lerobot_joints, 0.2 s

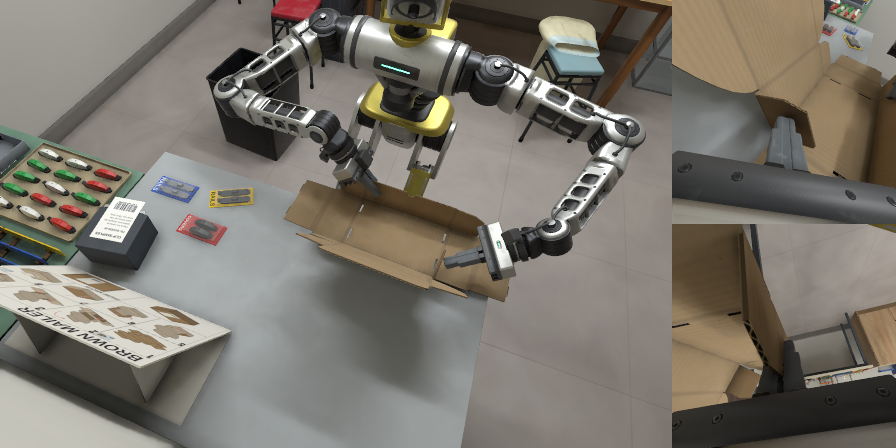R joints 70 32 -77 120 -97 56 -8, 339 65 855, -2 70 -71, -100 -3 0, 3. L joints 73 83 -85 100 -33 45 -77, 465 289 870, 41 -78 -47, -88 -47 0, 0. Torso joints 286. Base. Camera 957 233 1630, -51 -23 -83, -44 90 2
{"right_j1.pos": 70.5, "right_j2.pos": 31.7, "right_j3.pos": -76.6, "right_j4.pos": 119.9, "right_j5.pos": -97.3, "right_j6.pos": 56.4, "right_j7.pos": -8.3, "right_grip.pos": 2, "left_j1.pos": 72.9, "left_j2.pos": 83.1, "left_j3.pos": -84.6, "left_j4.pos": 100.0, "left_j5.pos": -33.3, "left_j6.pos": 45.3, "left_j7.pos": -76.6, "left_grip.pos": 0, "t1.pos": 285.8, "forward.pos": 0.0, "left.pos": 0.0, "turn_left.pos": 0.0}

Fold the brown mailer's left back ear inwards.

{"right_j1.pos": 70.8, "right_j2.pos": 31.4, "right_j3.pos": -76.8, "right_j4.pos": 119.6, "right_j5.pos": -97.3, "right_j6.pos": 56.9, "right_j7.pos": -7.8, "right_grip.pos": 0, "left_j1.pos": 73.0, "left_j2.pos": 79.3, "left_j3.pos": -84.7, "left_j4.pos": 103.1, "left_j5.pos": -37.6, "left_j6.pos": 40.2, "left_j7.pos": -70.8, "left_grip.pos": 0, "t1.pos": 285.8, "forward.pos": 0.0, "left.pos": 0.1, "turn_left.pos": 0.0}
